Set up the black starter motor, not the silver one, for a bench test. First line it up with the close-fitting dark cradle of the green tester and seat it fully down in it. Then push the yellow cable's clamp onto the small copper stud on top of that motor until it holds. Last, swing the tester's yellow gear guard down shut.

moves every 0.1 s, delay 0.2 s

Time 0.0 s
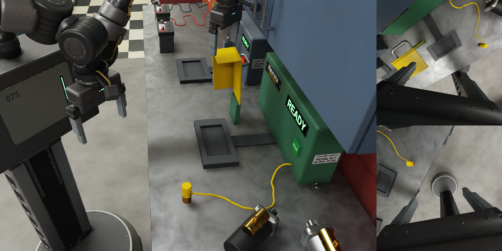C540 R450624395500600500439500421110e385539372 L528619488500600500439500421110e474549524

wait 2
L500499500498501499500
L500498499496503497500e493501512
L500497499494506494500
L498495497491508492500e484503527
L497494494488510490500e480506534
L495492489485512489500e477510539
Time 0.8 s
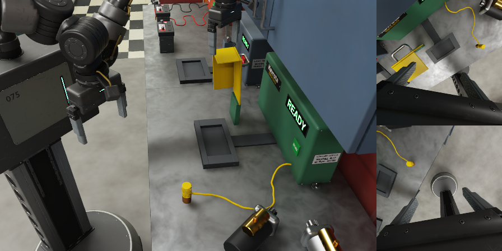C540 R450625395500600500439500421110e385539372 L528619487506599492433498426110e471550531

L492490483482513487500e477516544
L487486477479515486500e476521546
L481483471477516486500e477526546
L474479467476517486500e479530543
L468475465476517486500e482533541
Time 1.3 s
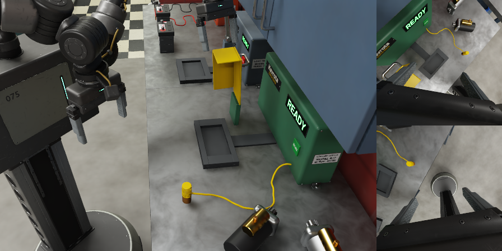C540 R450625395500600500439500421110e385539372 L522612476523586455415494447110e459558551

L462472464475518486500e485535537
L458471465476518487500e489536533
L456472469477517489500e493534527
L456473475480515491500e496532522
L460477481483513493500e498527517
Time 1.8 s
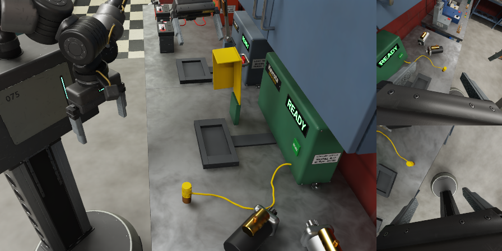C540 R450624395500600500439500421110e385539372 L504600461521559422404499473110e452574568

L467482486487511495500e500522512
L476487490490508497500e501515508
L486492495494505498500e501509504
L495497498498502499500e501504502
hold
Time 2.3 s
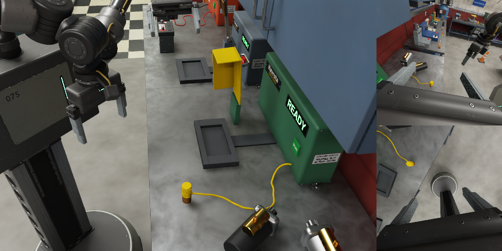C540 R450624395500600500439500421110e385539372 L490592454512540409401503489110e452583574

hold
hold
L502504497496501501500
L506509493491501502500
L510515489486502503500
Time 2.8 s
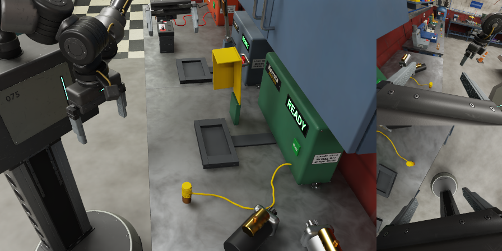C540 R450624395500600500439500421110e385539372 L490592454511538408401503489110e453585574

L514520486483503503500
L517526483482505503500
L519530481484505502500
L519533481492505499500
L517533484503505495500
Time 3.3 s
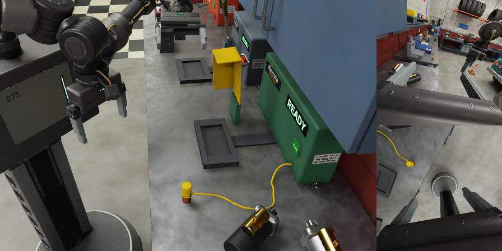C540 R450624395500600500439500421110e385539372 L497602447504513401400496496110e469605574

L512526489512505493500
L508517495517504493500
L504510500519502493500
L503507502519502494500e546537463
L502505503519502494500
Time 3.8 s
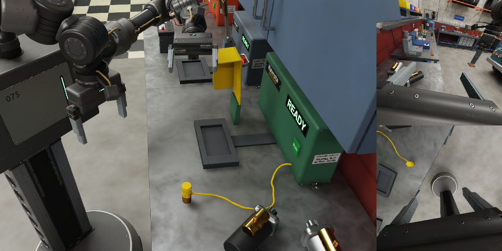C540 R450624395500600500439500421110e385539372 L503614442498530405400506504110e484616566

L501505502519503494500
L501505502520503494500e540493449
L500506502521504494500e530477457
L500505501520504493500e517463469
L501505500519504494500e506455482
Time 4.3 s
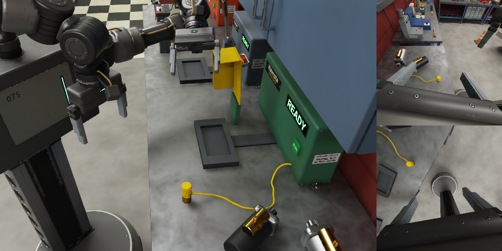C540 R450625395500600500439500421110e385539372 L504617444497558418402513512110e505620543

L503507499518505494500e498451489
L504509498519505494500e496450488
L506511495519506494500e496451482
L508513492519506494500e497453475
L511518486519507494500e499458468
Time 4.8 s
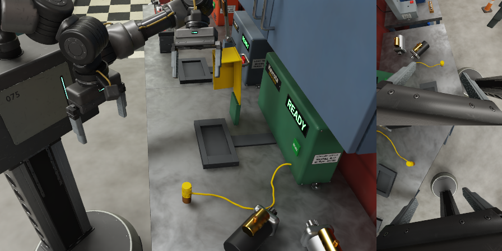C540 R450624395500600500439500421110e385539372 L505621443498581441405517526110e506598535

L514523480518507494500e501462459
L518529472516508493500e502467454
L521533464512508493500e502473453
L523535460508507494500e502480453
L524536458505506494500e505491453
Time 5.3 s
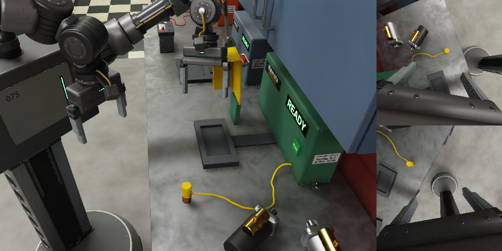C540 R450624395500600500439500421110e385539372 L513632432501594466412517543110e506580515

L524536458503505494500e508503454
L523536457502505495500e510510453
L523536456501505495500e509513452
L523536455502506495500e508518450
L523537456502506495500
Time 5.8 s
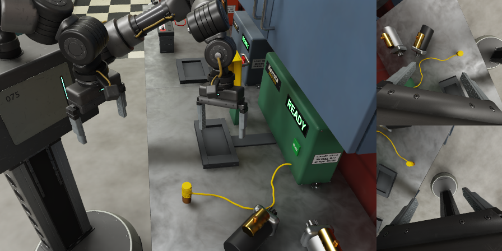C540 R450624395500600500439500421110e385539372 L525650411507596472418521553110e509579491

L522536456502506495500
L522536456502506495500
L522537456502505495500
L521536458502505495500
L519533462502505496500
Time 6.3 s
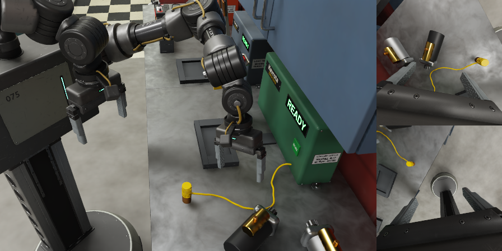C540 R450624395500600500439500421110e385539372 L537667390512596476426524562110e510590465

L515525469502504497500
L511519477501503497500
L506512486
L502506494
hold
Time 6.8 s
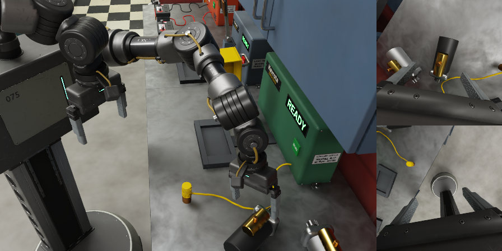C540 R450625394500600500439500421110e385539372 L544679376515597479431526568110e504600446

L500501500500500500500
hold
hold
hold
L499501500
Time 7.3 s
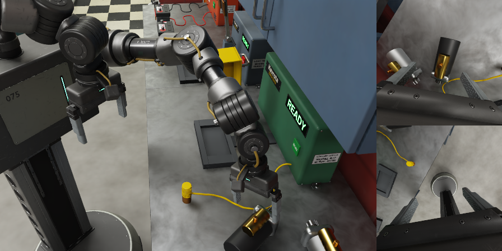C540 R450625395500600500439500421110e385539372 L544679376516596479431526568110e504600445

L500510500501500501500
L501521499502500503500
L502536497504500504500
R500500499 L503545496505500505497
L501547496504500504500
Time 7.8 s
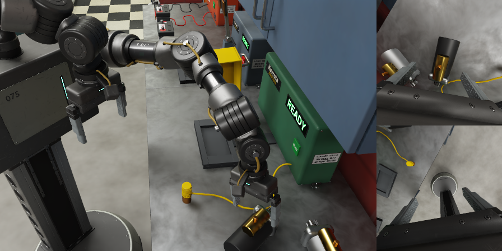C540 R450624395500600500439500421110e385539372 L544687376512597481431522568110e503606441

L501541498503500503491
L499530501
L497522504501500501494
L493511508503500502500
L489504511505500504495e500496500
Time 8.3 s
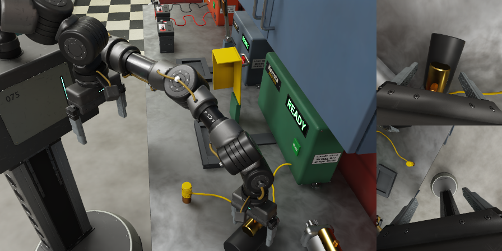C540 R450624395500600500439500421110e385539372 L544705375507599486430515570095e499621432

L485502514506500506500e501493501
L484501516506500506495e502494502
L485501515505500506500
L488501512504500505500
L492501508503500503460
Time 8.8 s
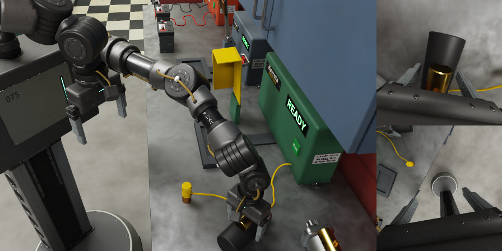C540 R450624394500600500439500421110e385539372 L539706381500600494429504571086e499619432

L495501505502500501460
L498501502501500500490
L498501502500499500490
L498501502500499500490
hold
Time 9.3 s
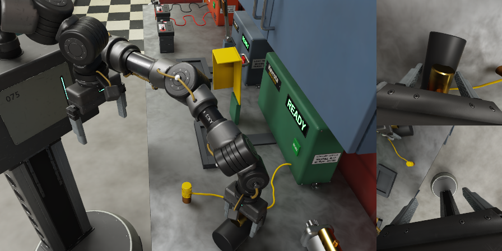C540 R450625394500600500439500421110e385539372 L537706382497600497429500570080e499619432

L499501501500500500500
hold
hold
L499501500500500500500
hold
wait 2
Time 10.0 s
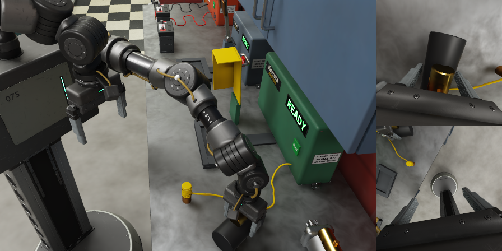C540 R450624395500600500439500421110e385539372 L537706383497600497429500570080e499619432

L500500500
R500496500e500496500 L500497500e500497500
R500489500e500489500 L500490500e500490500
R500480500e500481500 L500480500e500481500
R499474501e499476501 L500468500e500472500
R496470502e498474502 L500457500e500465501
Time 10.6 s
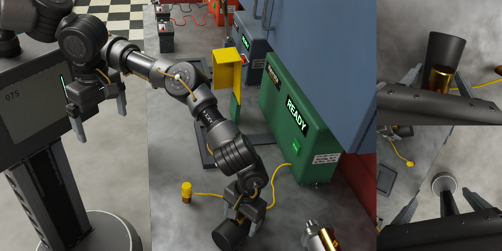C540 R450622394500600500439500421110e385536372 L537706383497600497429500571080e499617432

R494471502e499475501 L498449500e500461501
R494475502e500477500 L496456501e500466501
R496477501e501478499 L498463500e500469501
R498477501e500478500 L499470501e500473500
R498478501e500478500 L500470500e500473500
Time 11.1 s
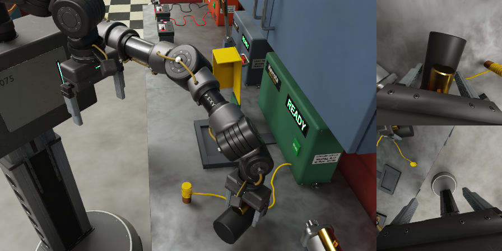C540 R450608394500600500439500421110e384523373 L537690383497600497429500570080e499602433

R497478502e500478500 L499468501e500473500
R495480502e501479499 L497470501e500474500
R495483502e503480497 L496474501e500478499
Re503487498 Le499491499
Le499492500
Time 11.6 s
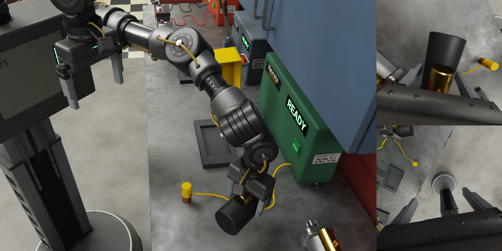C540 R451598394500600500439500421110e385513372 L537680383497600497429500570080e499592433

L499493501
hold
hold
hold
L495491513500496499500
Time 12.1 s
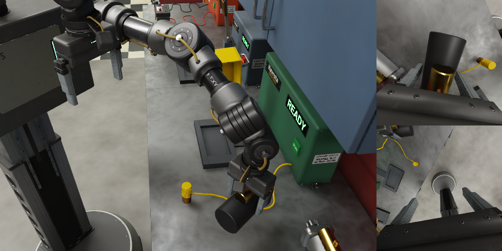C540 R451597394499600500439500421110e385512372 L538679383497600497429500570080e499591433

L494492525500493499500
L492493542501488500500
L490492552500486501500
L489492559500484500500
L488492559500484500500
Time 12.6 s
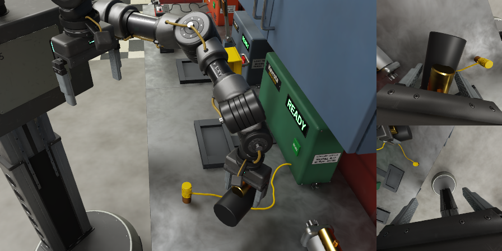C540 R451597394500600500439500421110e385512372 L536680393498600497421500561080e510587450

L487492558500483500500
L486494557500483501500e514500561
L487494556500483500500e509499558
L488495558500483500500e505495559
L489496558500484500500e501495557
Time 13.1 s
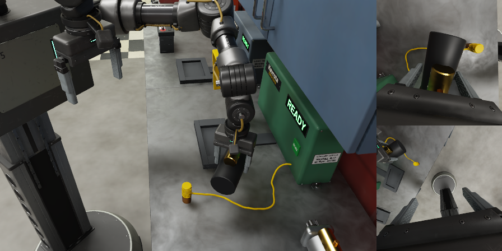C540 R451597394500600500439500421110e385511372 L531681422499600496407500536080e519587482

L489496559500484501500
L489499557501485501500
L490502557501485500500
L491506555501487500500
L493510555500488500500
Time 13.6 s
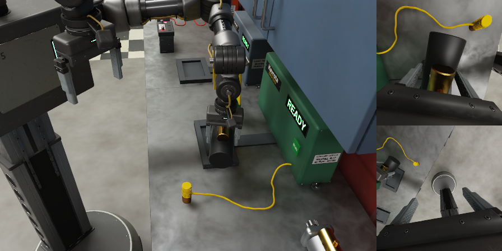C540 R451597395500600500439500421110e385512372 L527684450500600496400500508080e518589510

L495511549500490500500
L496511544500491500500
L496507531501494500500e490503526
L497502521501496500500e493499516
L498496508
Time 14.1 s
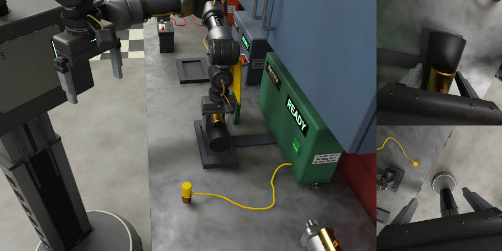C540 R451597395500600500439500421110e385512372 L525694476501600496401500489080e512595531

hold
hold
hold
hold
hold
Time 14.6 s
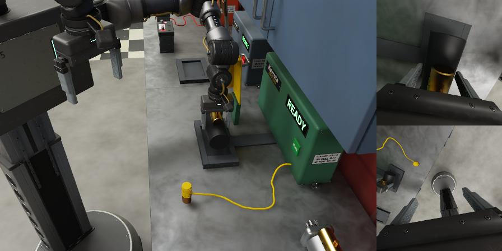C540 R451597395500600500439500421110e385512372 L525695478501600496401500487080e511595533

hold
L496490499
L495489499
hold
hold
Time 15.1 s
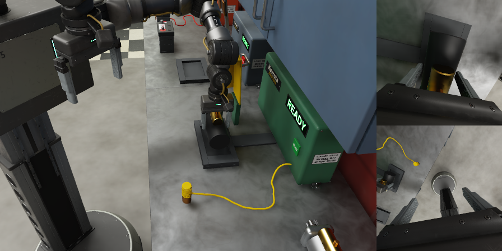C540 R451597395500600500439500421110e385512372 L525695479501600496401500487080e511595533

hold
hold
L499499499
L500507498
L500510498
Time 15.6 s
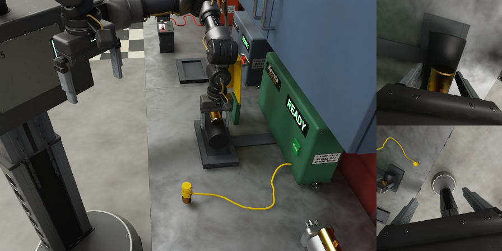C540 R451597395500600500439500421110e385512372 L525695478501600496401500487080e511595533

L499508499
L499504499500499500500
L497503500
L497501499
L497503500
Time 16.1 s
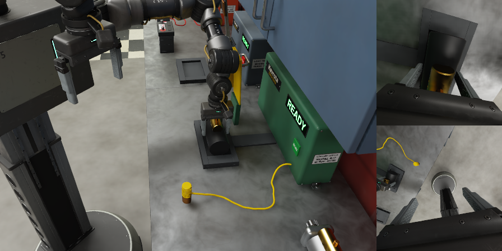C540 R451597395500600500439500421110e385511372 L526703478501600496401500486080e512599530

L497504500
hold
hold
hold
hold
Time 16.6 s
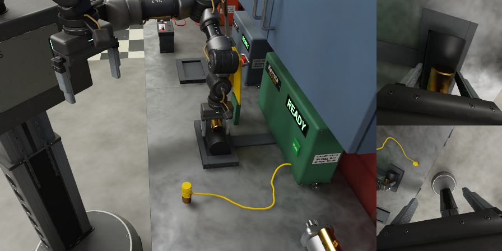C540 R450597395500600500439500421110e385512372 L525703478501600496401500486080e512599530

L500493500
hold
hold
L498493499
hold
hold
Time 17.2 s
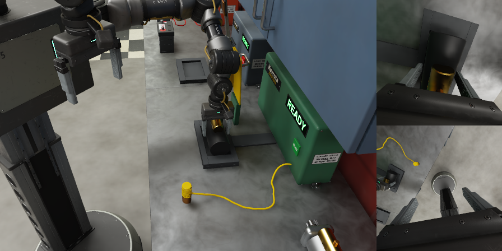C540 R451597395500600500439500421110e385512372 L526703478501600496401500486080e512599530

L498491500
hold
hold
hold
L498498499500500500528
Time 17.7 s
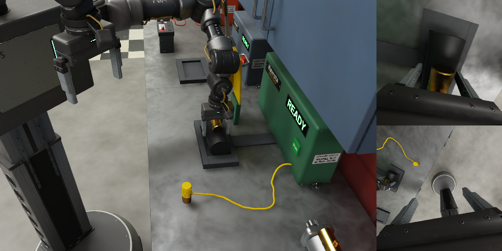C540 R451597395500600500439500421110e385512372 L526703478500600496401500486080e512599530

hold
hold
hold
hold
hold
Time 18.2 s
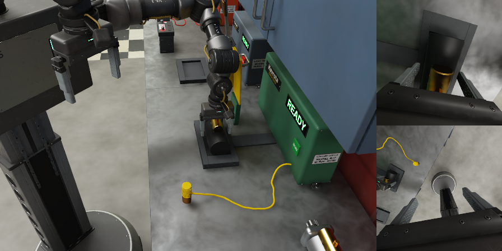C540 R449597395500600500439500421110e385511372 L525702477501600496401500486107e512599530

hold
L498498497501500499500
L498495491502500499500
L500483482503501499500
L503469474503500499500
